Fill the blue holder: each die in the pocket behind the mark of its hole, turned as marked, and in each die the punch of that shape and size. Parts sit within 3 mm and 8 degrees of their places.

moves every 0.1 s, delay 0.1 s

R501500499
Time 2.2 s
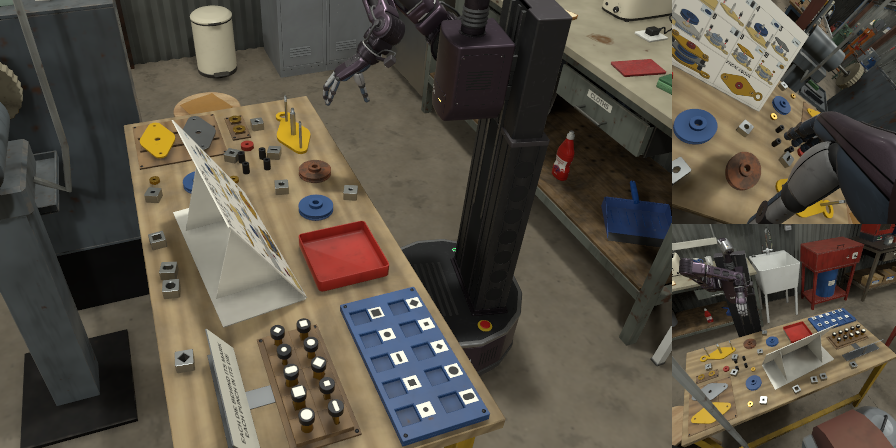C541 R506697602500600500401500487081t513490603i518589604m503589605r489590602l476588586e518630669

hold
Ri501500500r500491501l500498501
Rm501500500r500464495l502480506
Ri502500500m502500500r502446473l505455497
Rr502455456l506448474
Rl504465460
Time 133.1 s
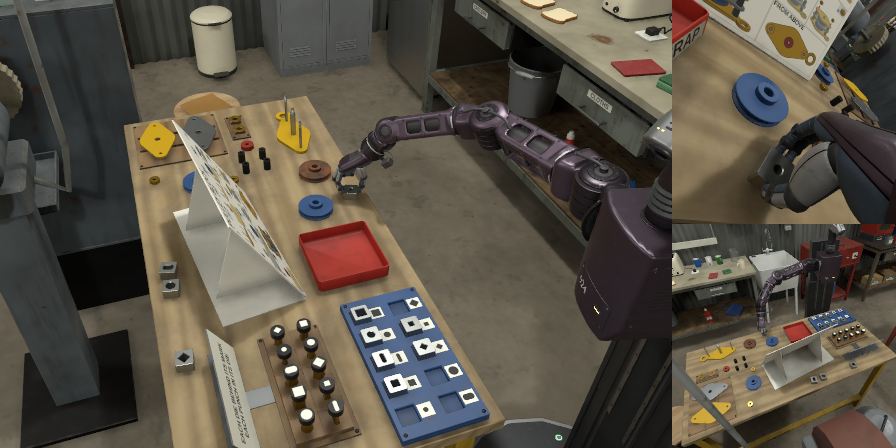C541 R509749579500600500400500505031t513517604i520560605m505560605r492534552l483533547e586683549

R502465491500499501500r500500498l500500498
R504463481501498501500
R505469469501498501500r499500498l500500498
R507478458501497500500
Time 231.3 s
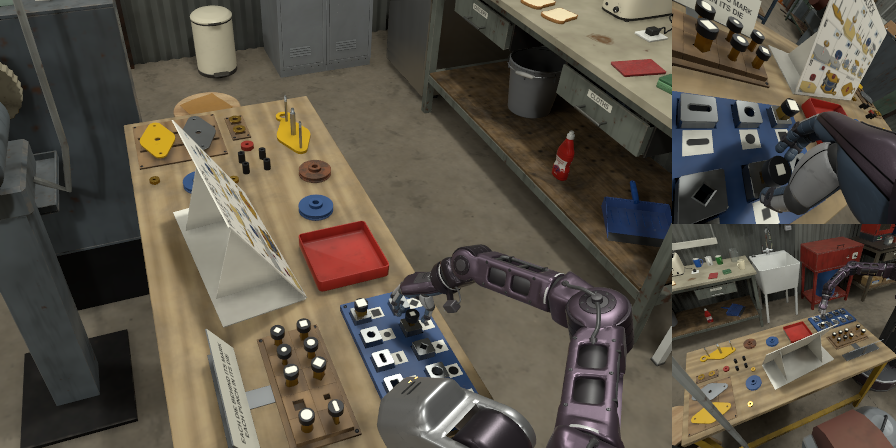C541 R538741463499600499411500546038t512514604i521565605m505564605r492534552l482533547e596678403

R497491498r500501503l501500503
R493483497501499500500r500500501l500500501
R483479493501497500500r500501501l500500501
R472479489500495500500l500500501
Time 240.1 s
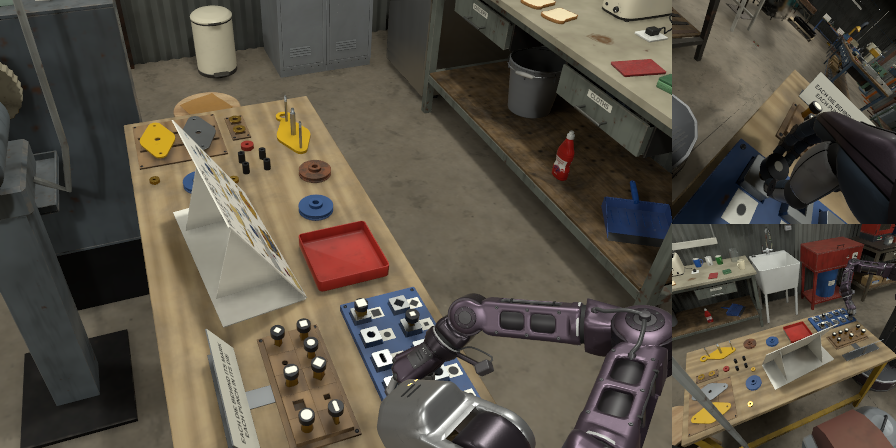C541 R532741412497600496406496467022t513522604i520558605m505555605r491536547l482535542e610679395

hold
hold
Rt500512497i499493498m500494498
Rt500504499i500498499m500498499
Rt500499500i500501500m500501500
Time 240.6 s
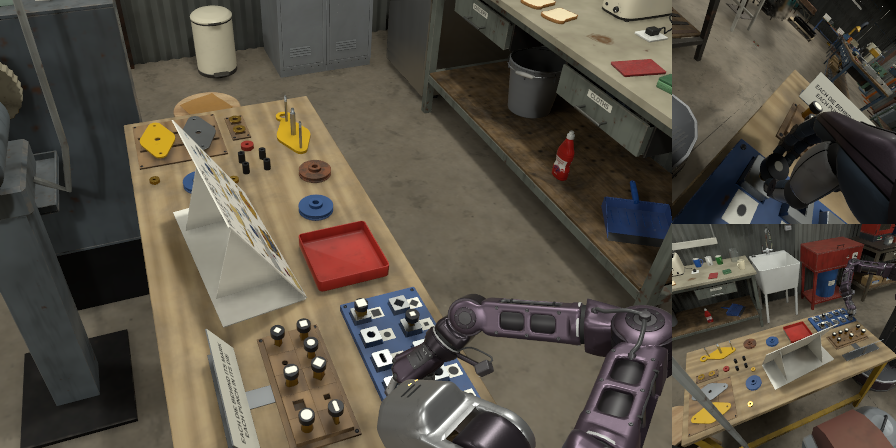C541 R532741412497600496406496467022t513522604i520558605m505555605r491536547l482535542e610679395

Rt500497500i500504500m500503500
Rt500495500i500505500m500505500
Rt500494500i500507500m500509500r500500503l500499503
Ri500503500m500507500r500499503
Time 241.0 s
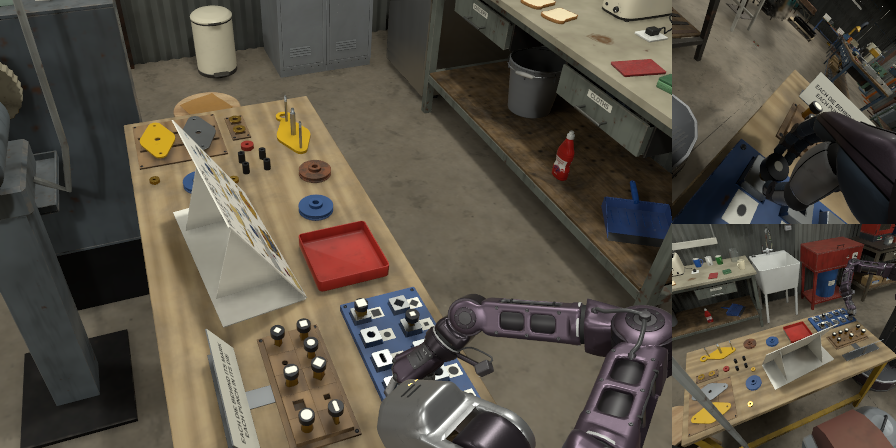C541 R532741412497600496406496467028t513519604i520561605m505558605r491536547l482535542e610679395

R499500500m500504500r500498506l501498505
Rr500500504l500499502
Rr500500503l501498503
R499498499r500500502l501499502
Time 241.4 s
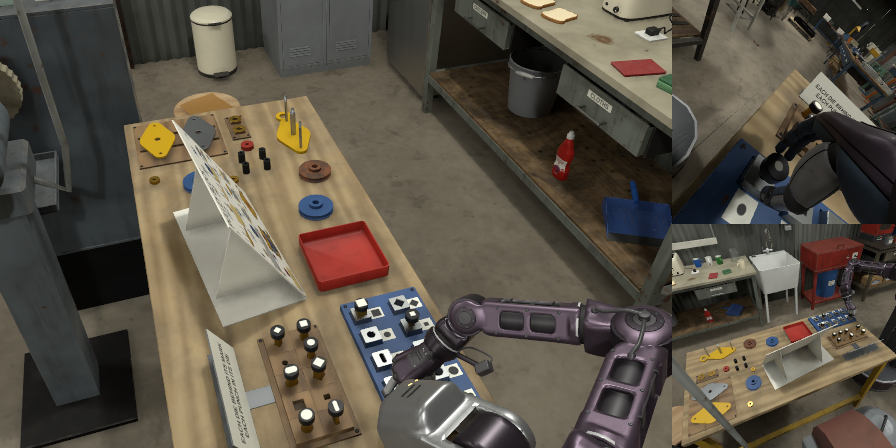C541 R532741412497600496406496467037t513515604i520564605m505564605r491534552l482533547e610679395

R498492500r500500502
R495486501501501500500l500500501
R486485505501503500500r500500501l500500501
R477488509500505500500e484491511
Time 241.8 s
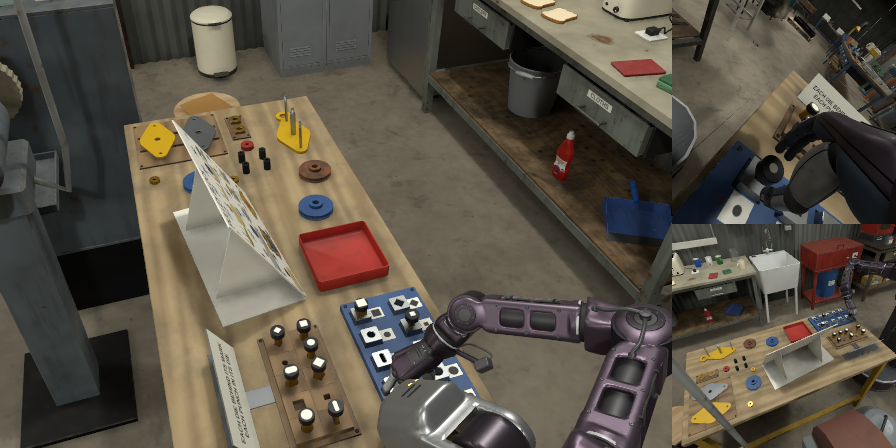C541 R531739413497600496405496468038t513514604i520564605m505564605r491534554l482532549e610678395

R468495514500508500500
R464500517500510500500r500499501
R465504516500510500500
R469504514500508500500
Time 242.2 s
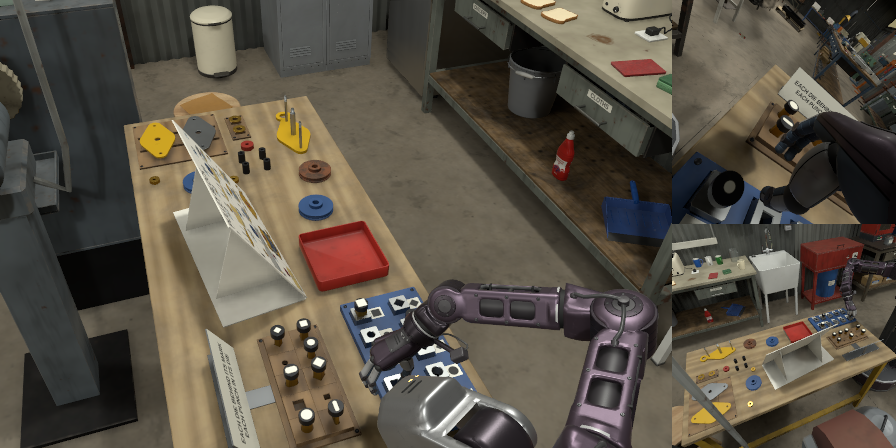C541 R522736417497600497403496475038t513514604i520564605m505564605r491534555l482532550e601676400

R476504510501506500500
R482502507501504500500
R490501503
hold
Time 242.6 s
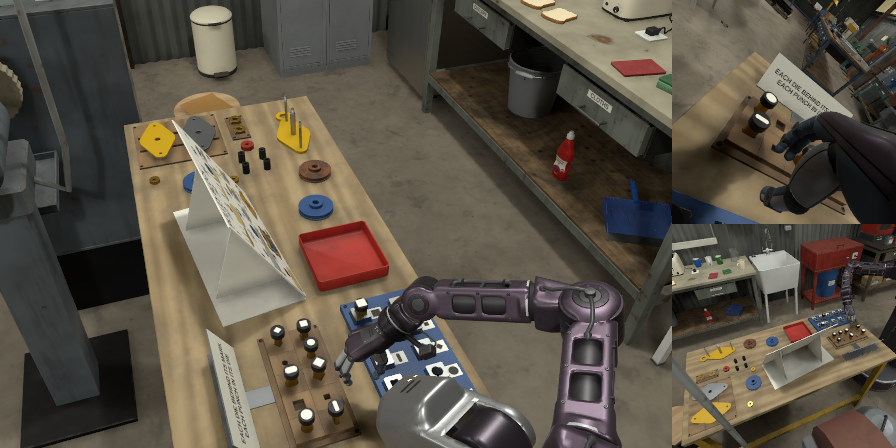C541 R510738422497600497401497486038t513514604i520564605m505564605r491533556l482532550e592676404

hold
hold
B500497502
B501489508
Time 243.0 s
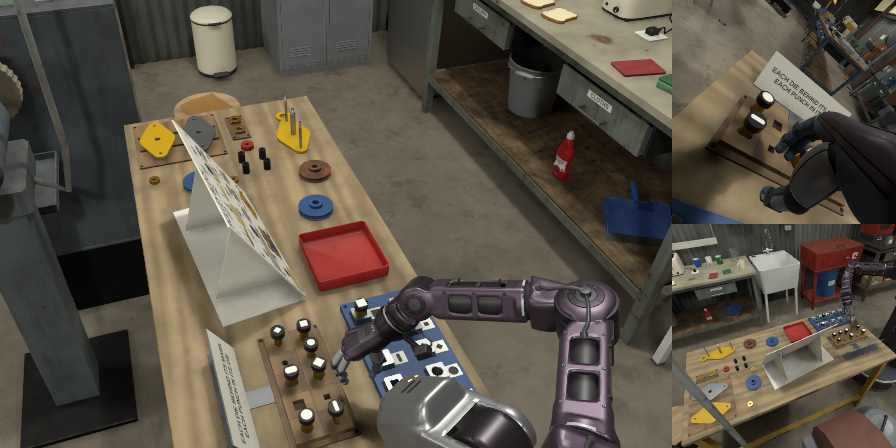C541 R509738423497600497401497486038t513514604i520564605m505564605r491533556l482532550e591676405

B502477516
B504465524
B505455531
B506448536
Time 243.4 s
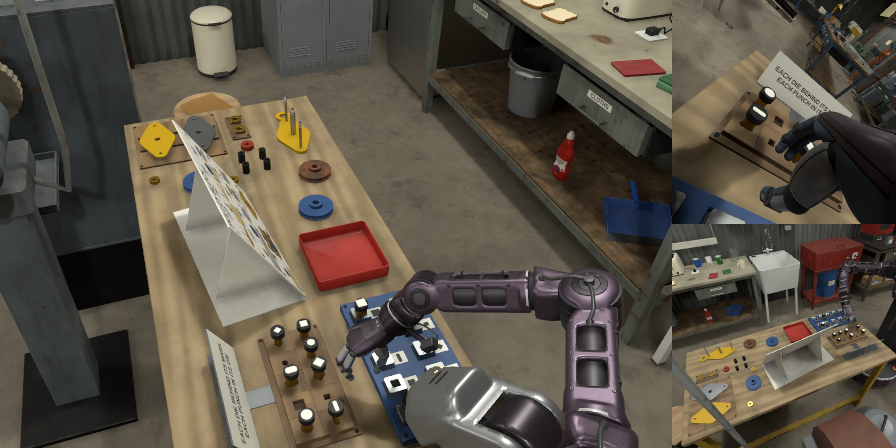C541 R513738426497600497402497481038t513514604i520564605m505564605r491533556l482532550e595676411

B507445539
B507444540
B507445539
B506449535
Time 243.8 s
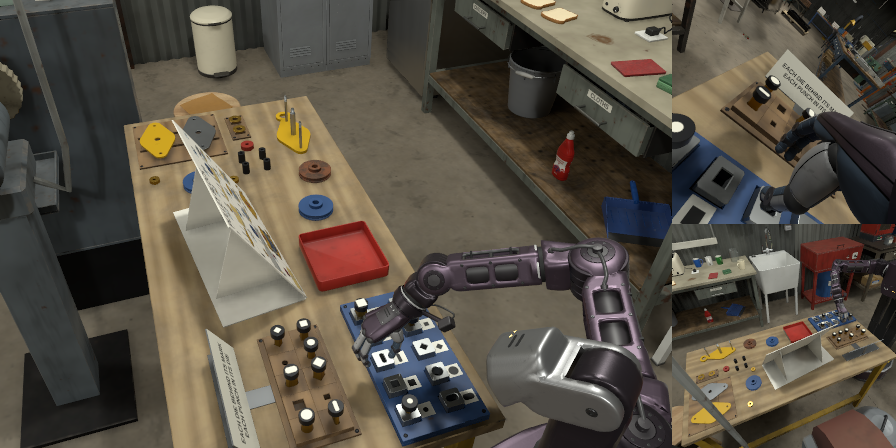C541 R520738434497600496405496469038t513514604i520564605m505564605r491533556l482532550e603676428

B505456530
B504465524
B502477516
B501489508
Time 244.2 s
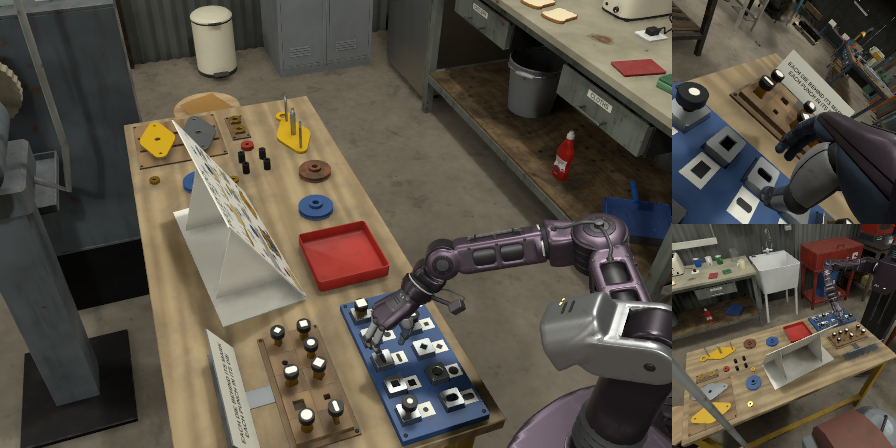C541 R525738441498600496408496462038t513514604i520564605m505564605r491533556l482532550e608676443

hold
hold
hold
hold
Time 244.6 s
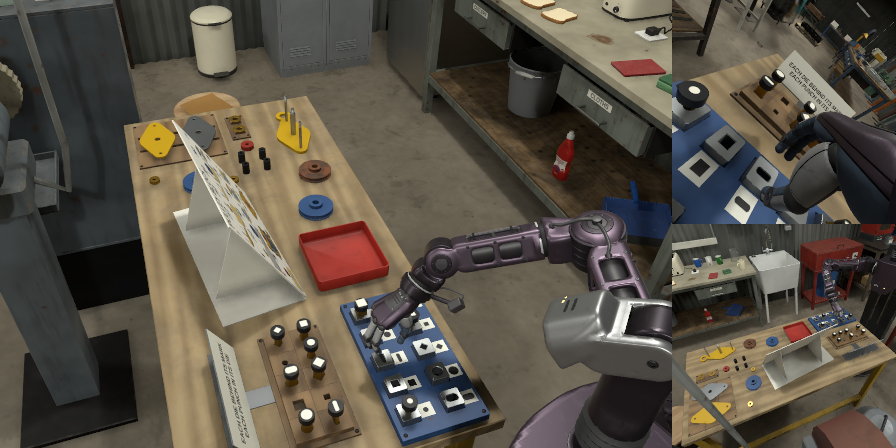C541 R524738441498600496408497461038t513514604i520564605m505564605r491533556l482532550e609676445

hold
hold
hold
R490497499
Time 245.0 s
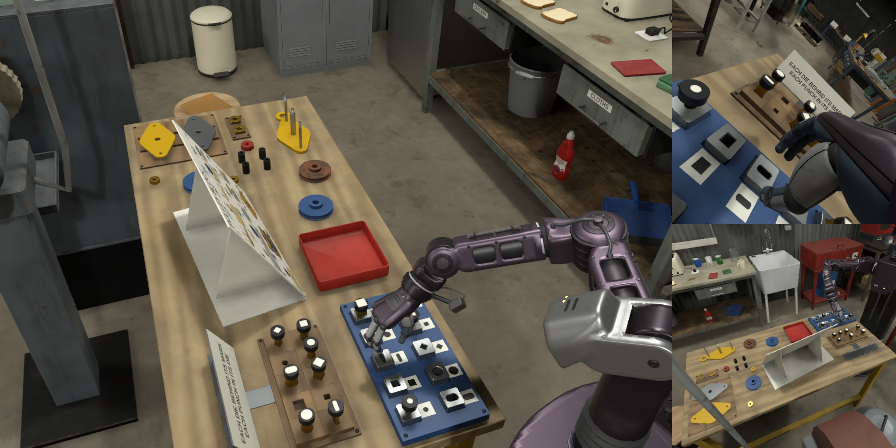C541 R525738441498600496408497461038t513514604i520564605m505564605r491533556l482532550e609676445

R479495501501501500500
R467493502501502499500
R458492502501502499500
R452490502502503499500
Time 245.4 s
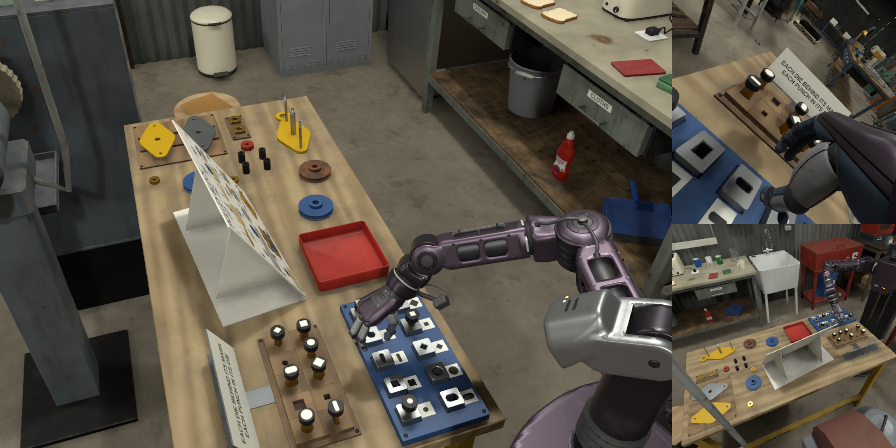C541 R516736442499600497407498462038t513514604i520564605m505564605r491533556l482532550e602676445

R450490503502503500500e452494494
R451490503502503500500e453495491
R455493502502503500500
R463500502
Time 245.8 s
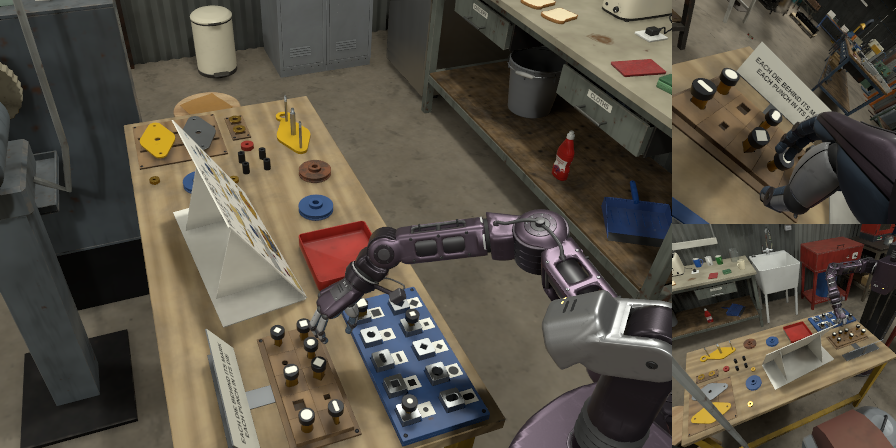C541 R497733444500600498406499465038t513514604i520564605m505564605r491533556l482532550e584674443

R472506501502502500500
R483510501501501500500
R492509500
R498507500
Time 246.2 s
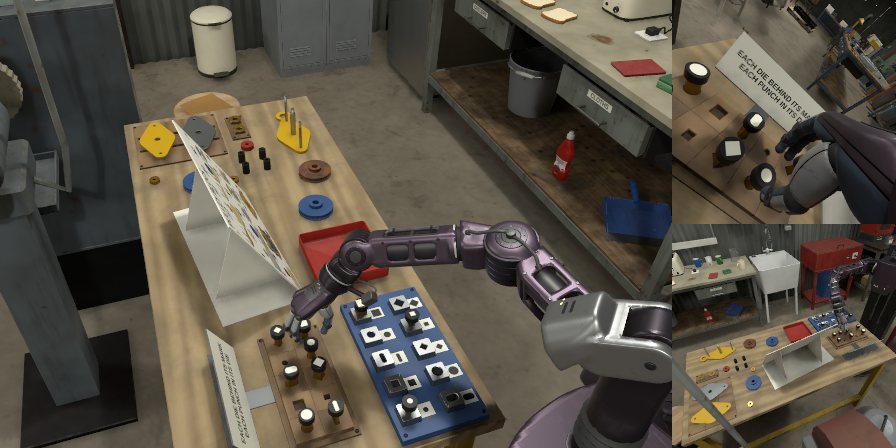C541 R487735445500600500405500467038t513514604i520564605m505564605r491533556l482532550e572677439

hold
hold
hold
R500506499
R500511499501501500500
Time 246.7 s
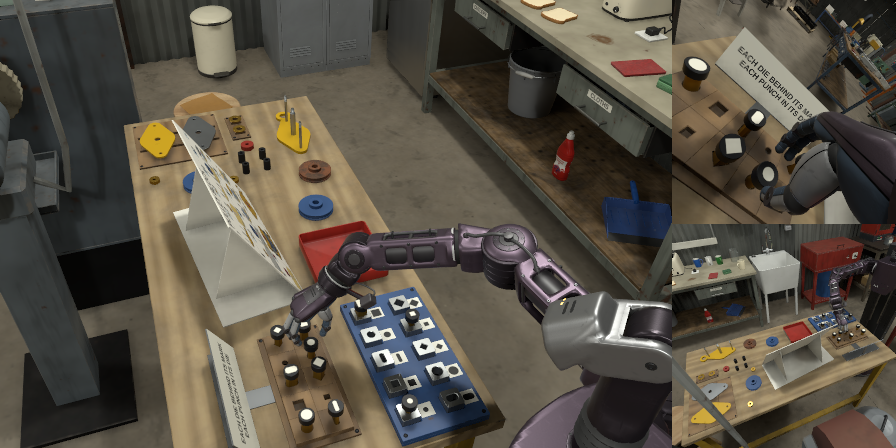C541 R487736445500600500405500467038t513514604i520564605m505564605r491533556l482532550e571679439

R500514499
R500512498
hold
hold
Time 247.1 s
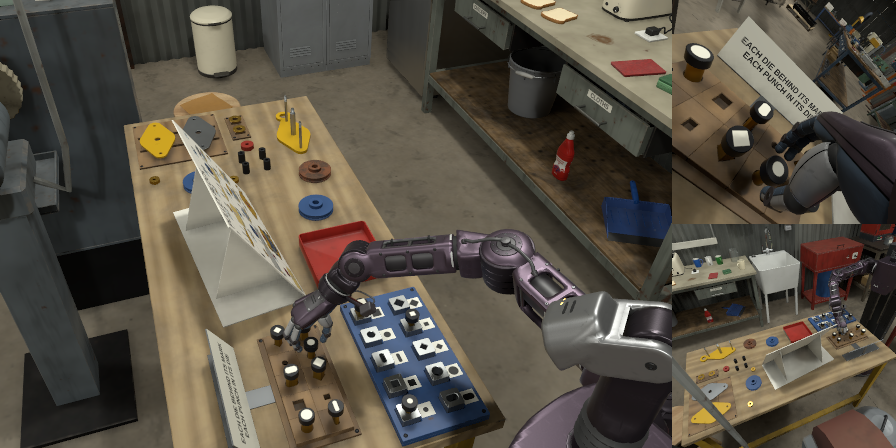C541 R487741445500600500405500468038t513514604i520564605m505564605r491533556l482532550e571681439

R499500499
hold
hold
Rt500505500i500496500m500496500
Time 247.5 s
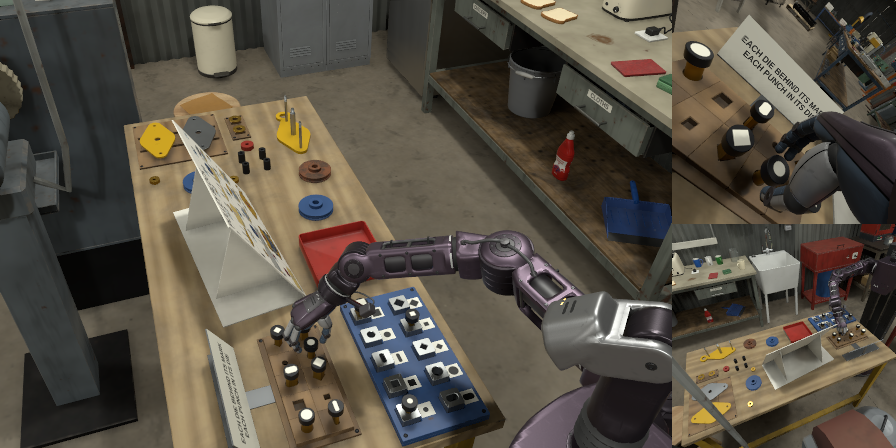C541 R487742445500600501405500468038t513514604i520564605m505564605r491533556l482532550e570682439

hold
Ri500496500m500496500
Rt500503500i500496500m500496500
Rt500503500i500496500m500496500
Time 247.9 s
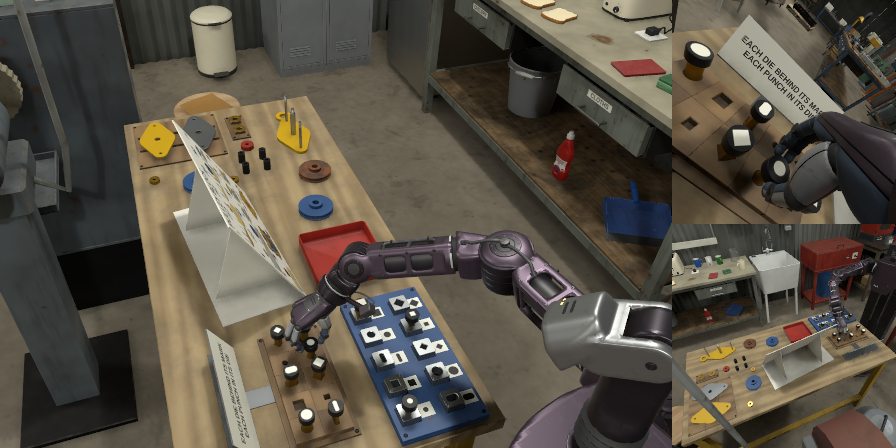C541 R487742445500600501405500468029t513519604i520560605m505560605r491533556l482532550e570682439

Rt500503500i500496500m500496500
Rt500499500i500496500m500496500
Ri499501500m500495500
Rm500498500
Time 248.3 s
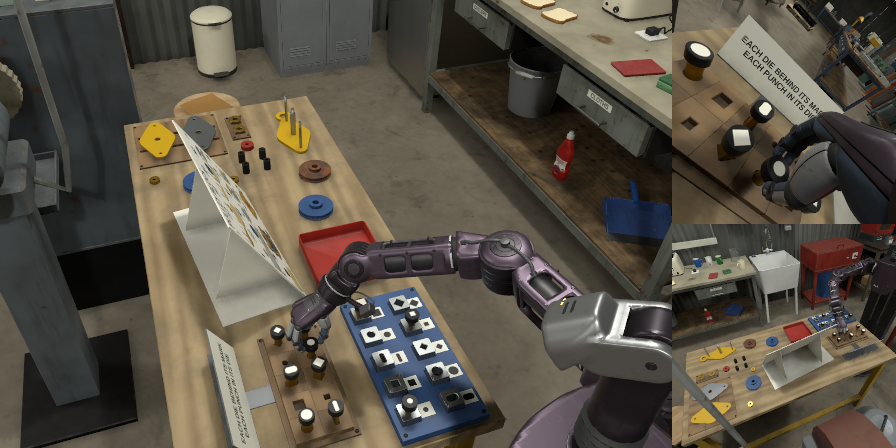C541 R487742445500600501405500468026t513518604i521557605m505556605r491533556l482532550e570682439

Rt500509498i499498499m500499499r500500499l500501500
Rt501515497i499493499m500497498r500500497l501501498
Rt500510498i500495499m500498499
R500495498t501509498i500495499m500496498
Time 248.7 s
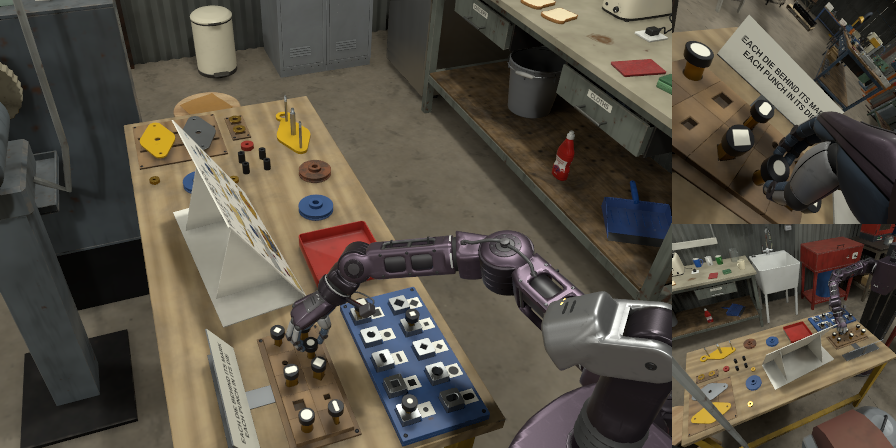C541 R487742445500600501405500468023t513521604i520557605m506556605r491533554l482533549e570682439

R500487498t501510498i499493498m499495498r500500498l500500498
R502477500t501511497r500500498
R507469501t501512497m500495498r500500498l500500498
R515467503t501513497i499492498m500494498r500500498l500500498e517476506
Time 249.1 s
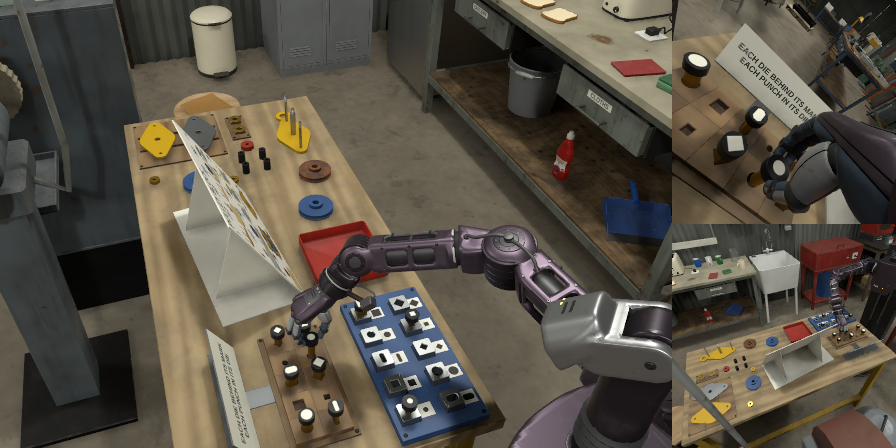C541 R487736445500600501405500468023t513521604i520557605m505555604r492533552l482533546e571679439

R524471507t501515496i499491498r500500498
R534481511t502517496i499490498m500493498r500500498l500501498
R544491514r500501498
R548498516
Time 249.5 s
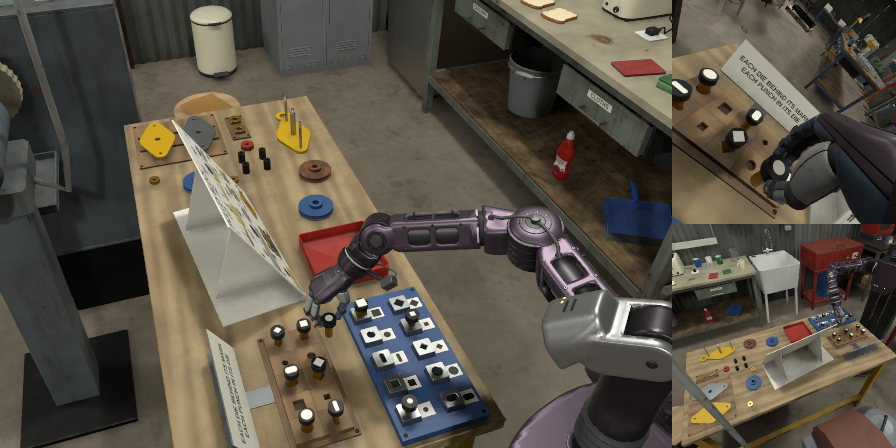C541 R498727448500600501405500468022t513521604i520557605m505555605r492533549l482534544e581672442

R546502515i499490497l500501499e542501506
R536508511e532502503
R526514507r500501499
R515517504
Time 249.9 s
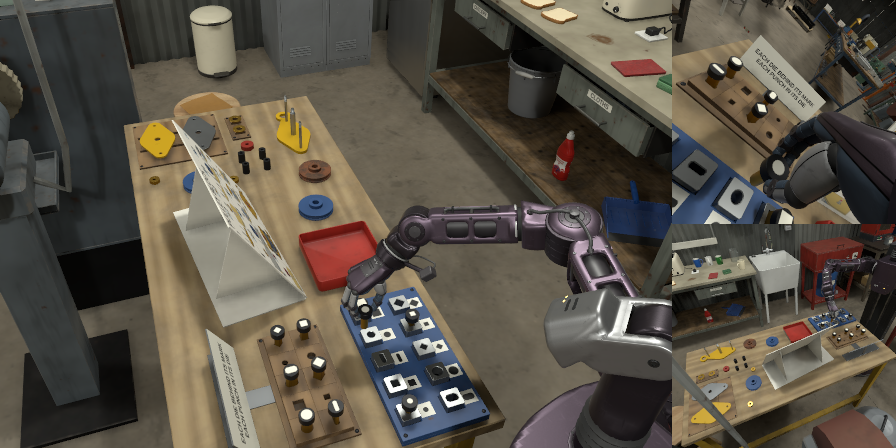C541 R514729454499600501405500468022t513521604i520557605m505555605r492534548l482535543e597672445

R507515502
R502510500
hold
hold
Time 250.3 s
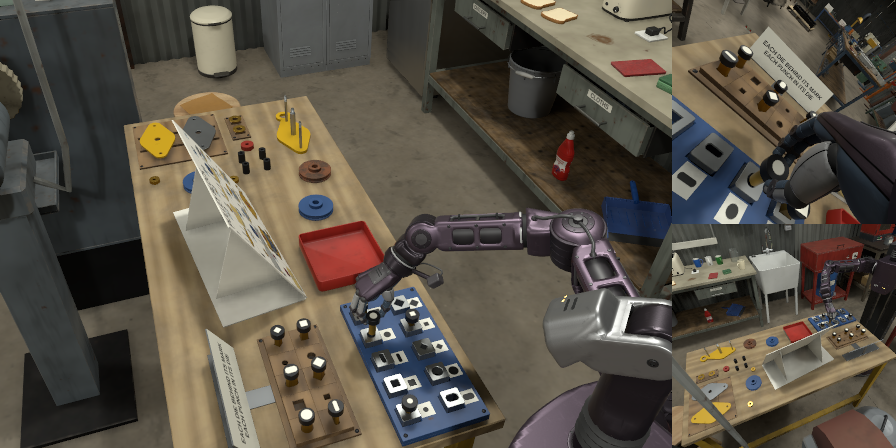C541 R517734455500600500405500468022t513521604i520557605m505555605r492535548l482535543e600675445

hold
hold
R498499500498499499500
R497500500497499499500
R498502500497499500500
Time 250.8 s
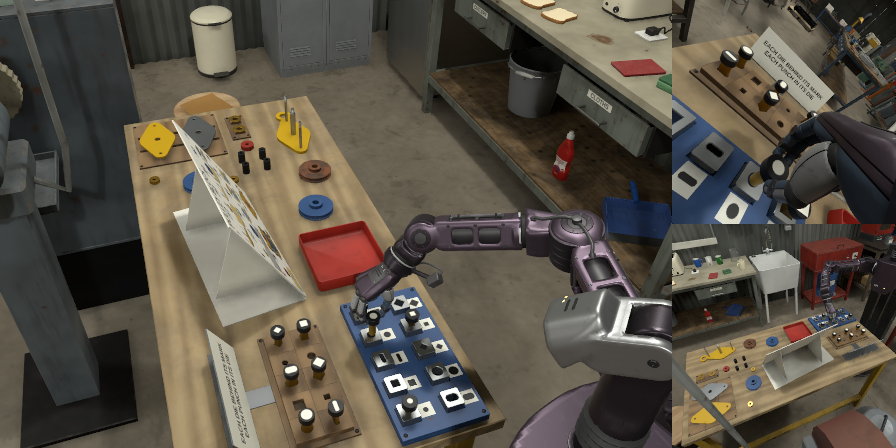C541 R517734456500600499405500467022t513521604i520557605m505555605r492535548l482535543e600676445

R499504500499500500500
R500505499
R500505499
R500505498
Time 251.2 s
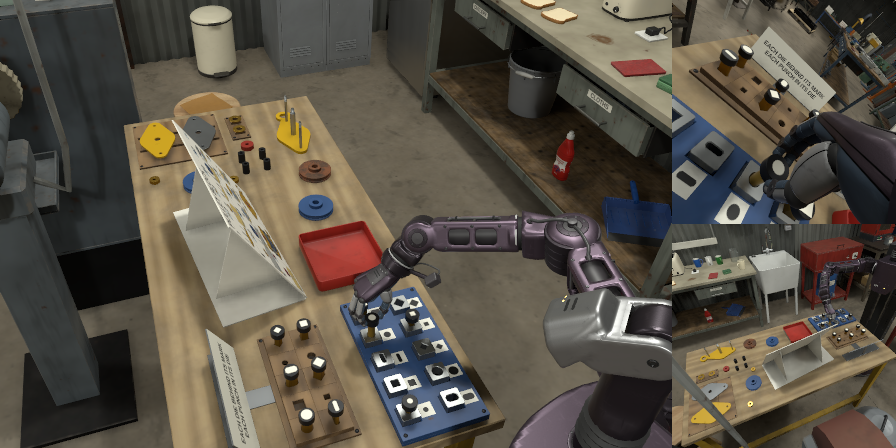C541 R517736456501600497406500467022t513521604i520557605m505555605r492535548l482535543e598678445

R500504499
R500505499
R500505499
R500505498
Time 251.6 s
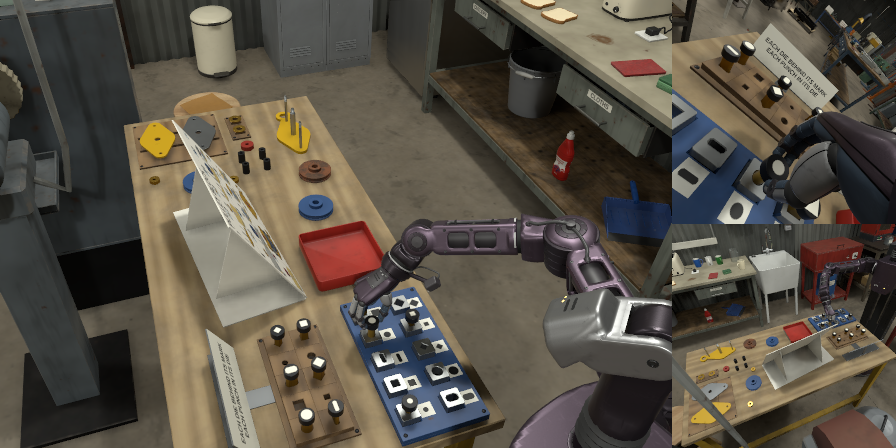C541 R517739456501600497405500467022t513521604i520557605m505555605r492535548l482535543e598679445

R500504498
R500504499
R499504499
R499503499
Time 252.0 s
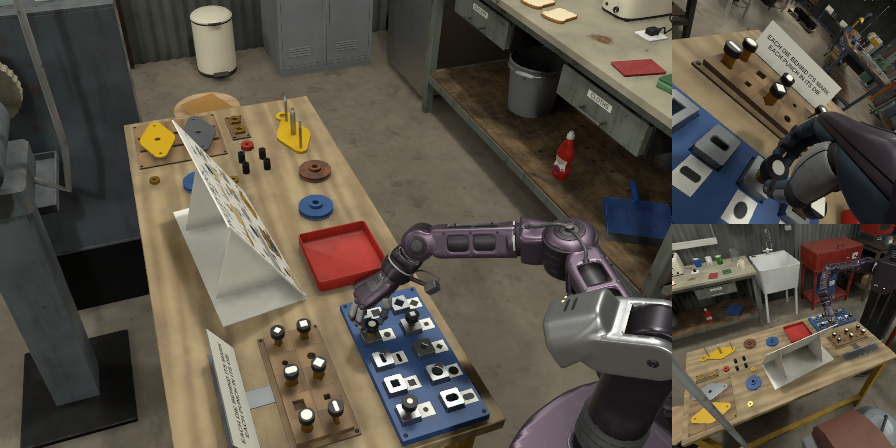C541 R517741456501600497405500467022t513521604i520557605m505555605r492535548l482535543e598680445

hold
hold
Rt502513497i498492498m500495499r500501499
Rt501504499i499497499m500498499r500501500
Rt500499500i500501500m500501500r500499500
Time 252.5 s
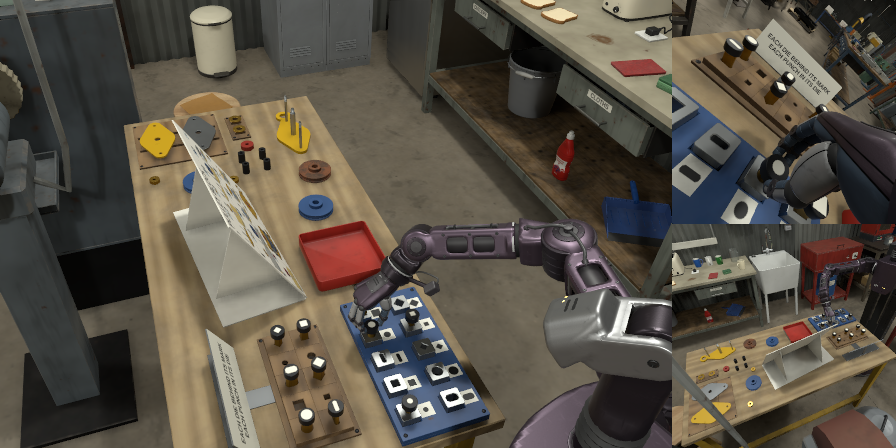C541 R517741456500600497405500467022t513521604i520556605m505555605r492535547l482535543e598681445

Rt500497500i501503500m500503500r500499500
Rt500495500i500505500m500505500
Rt500493500i500507500m500509500r500500503l501498502
Rt500496500i500505500m500507500r500499503l501498503
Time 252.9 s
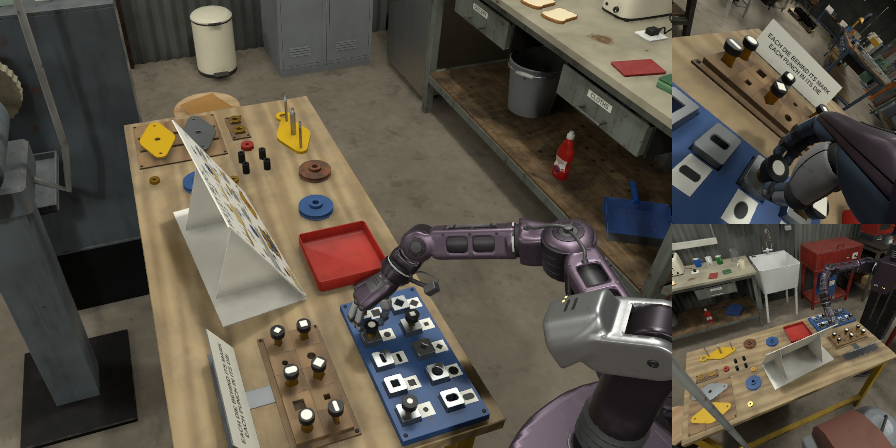C541 R517741456501600497405500467028t513518605i520559605m506558605r492535547l482535543e598681445

Rm500504500r500501505l500499505
Rr500499505l500500503
Rl500500502
R500498499l500500501
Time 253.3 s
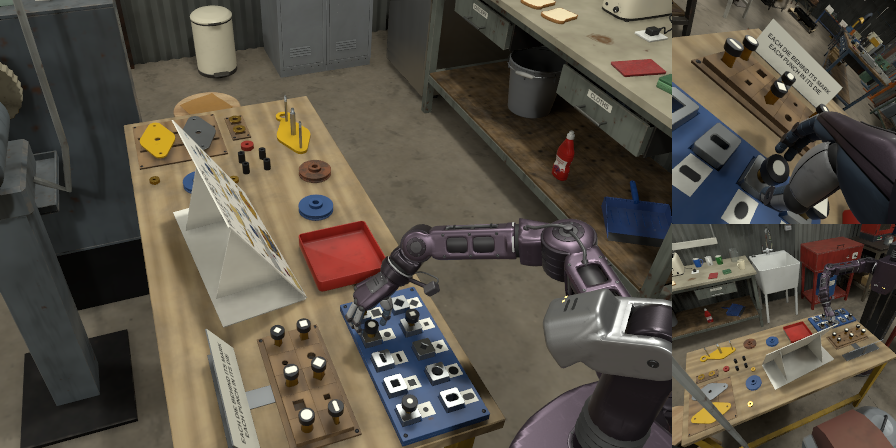C541 R517741456501600497405500467038t513514604i520564605m506564605r492535552l482533547e598681445

R498492499r500500502l500500501
R496485499500501500500l500500501
R492482498500504500500l500500501e496487501
R487484498500509500500e492485500
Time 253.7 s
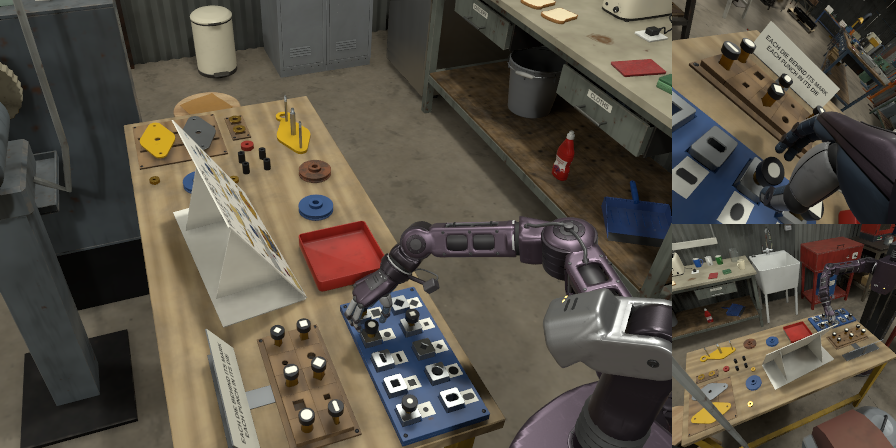C541 R516739456500600497405500468038t513514604i520564605m506564605r492533555l482533548e597680445

R481486499501513500500l501500501e489484499
R476488499501516500500e484483498
R473491499501518500500
R472494499501519500500
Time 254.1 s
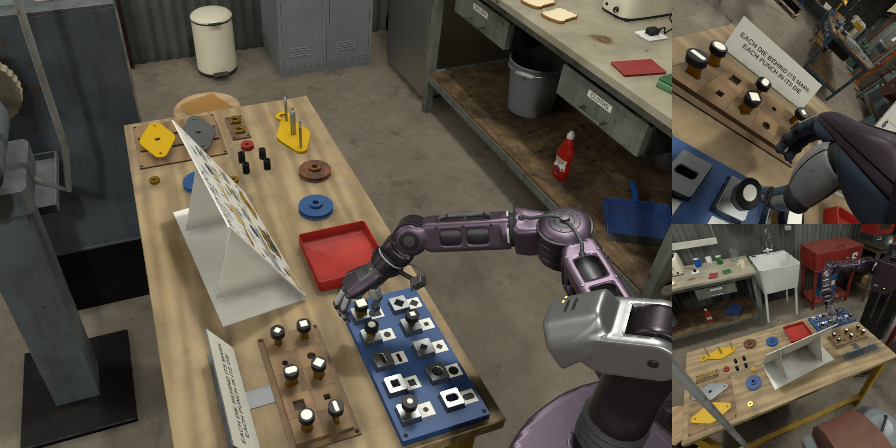C541 R509733456500600498401500483038t513514604i520564605m506564605r492534556l482533550e593673445

R472496499501520500500
R473497499501520500500
R473497500501520500500
R472497500501519500500
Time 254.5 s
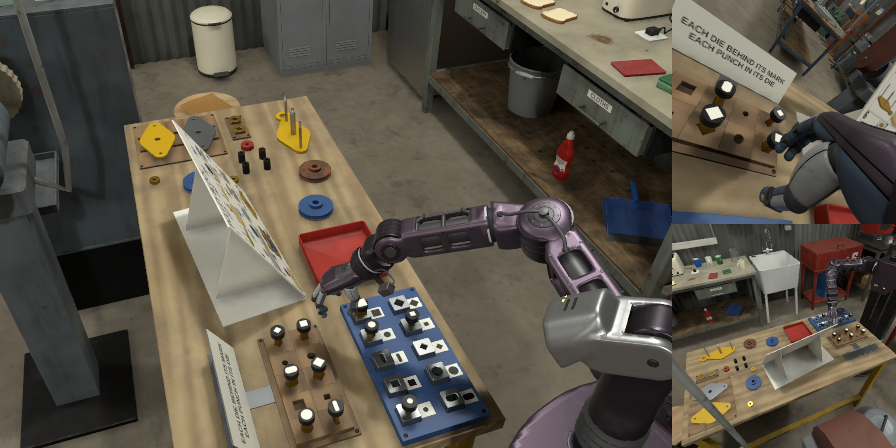C541 R500732456500600498400500506038t513514604i520564605m506564605r492534556l483533550e583667443

R473499499502518500500
R474501499502517500500e471495487
R478505499501514500500e476507491
R483509499501511500500e482513494
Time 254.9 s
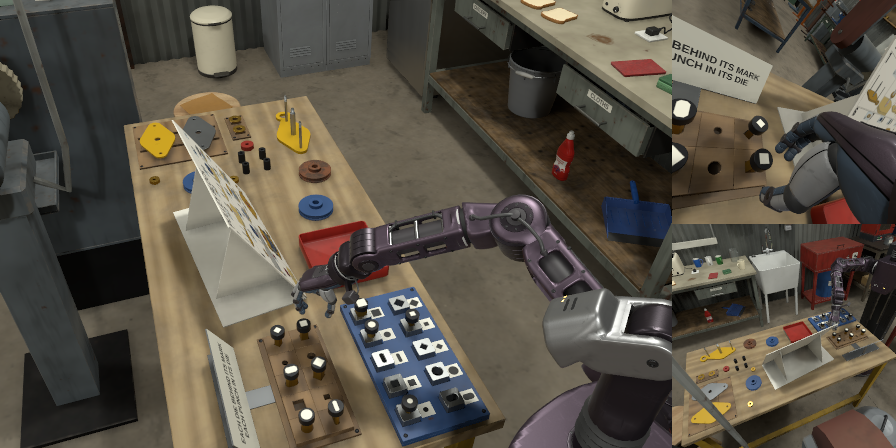C541 R489731456500600500405501531038t513514604i520564605m506564605r492534556l483533550e571663438

R489511499500507500500e488515497
R494510499e494512499
R498507499e498508500
hold
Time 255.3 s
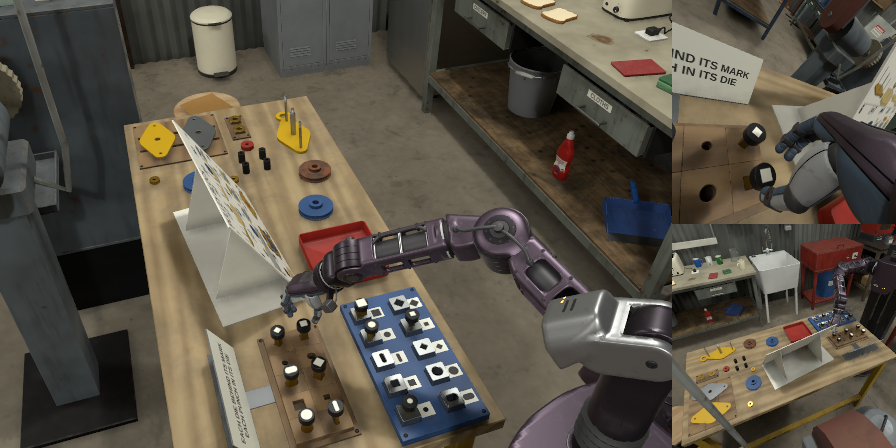C541 R483735456501600499410501544038t513514604i520564605m506564605r492534556l483533550e566668436

hold
hold
R501506499501500501500e502506502
R501512500501501501500e504514503
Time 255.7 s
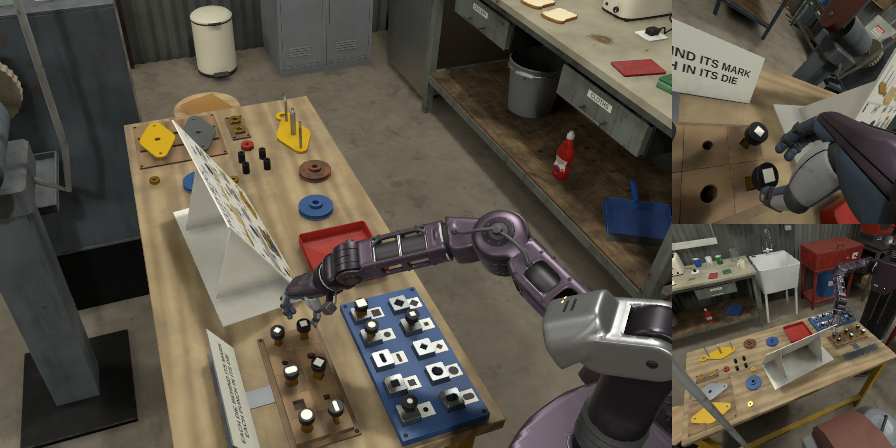C541 R483736456500600500410500543038t513514604i520564605m506564605r492534556l483533550e566669436

R501515500
R500512500
hold
R500502498
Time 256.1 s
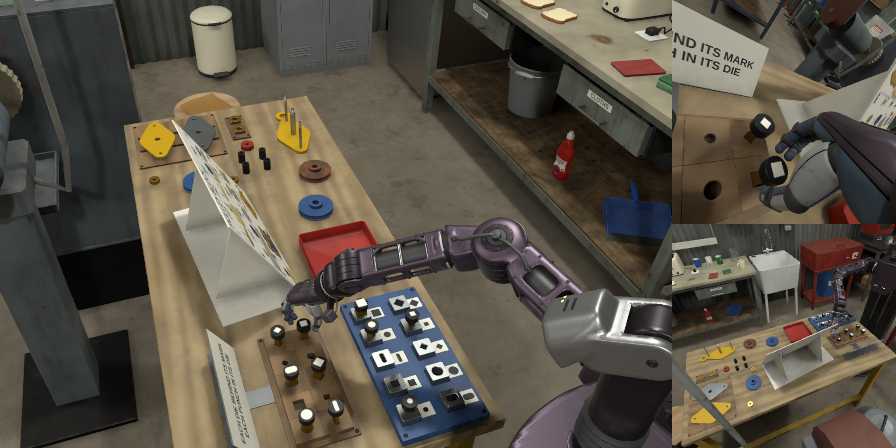C541 R483742457500600500410500544038t513514604i520564605m506564605r492534556l483533550e566673437

hold
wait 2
Rt500505500i500495500m500495500
hold
Rt500505500i500495500
